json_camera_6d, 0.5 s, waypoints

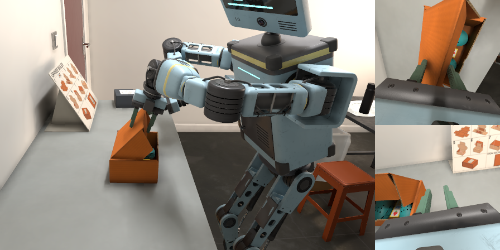R -159 -63 1244, -94 34 -2, -19 -49 85, 30. L -166 4 1050, -37 87 33, 92 30 24, 51. Base. Camera 594, 8 -92 -39
{"right": {"position": [-0.159, -0.063, 1.244], "rotation": [-0.276, -0.805, -0.525, -0.190, -0.490, 0.851], "gripper": 0.030}, "left": {"position": [-0.166, 0.004, 1.050], "rotation": [-0.109, -0.390, 0.914, 0.924, 0.299, 0.238], "gripper": 0.051}, "base": [0.000, 0.000, 0.000]}

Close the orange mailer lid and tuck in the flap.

{"right": {"position": [-0.202, -0.110, 1.341], "rotation": [-0.120, -0.645, -0.755, -0.305, -0.700, 0.646], "gripper": 0.030}, "left": {"position": [-0.155, 0.035, 1.064], "rotation": [-0.111, -0.393, 0.913, 0.781, 0.534, 0.324], "gripper": 0.050}, "base": [0.000, 0.000, 0.000]}
